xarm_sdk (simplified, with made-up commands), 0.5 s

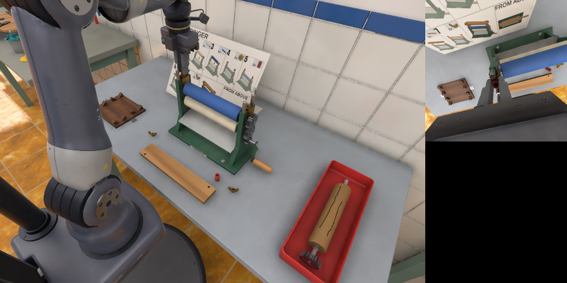R 491 134 249, 0 0 -100, 0 -100 0, 15. Camera 42 -352 607, 54 43 -73, 63 -77 2
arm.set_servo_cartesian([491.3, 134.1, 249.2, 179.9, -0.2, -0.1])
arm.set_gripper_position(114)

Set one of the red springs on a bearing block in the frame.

arm.set_servo_cartesian([490.8, 135.0, 247.7, 179.8, -0.2, -0.1])
arm.set_gripper_position(261)
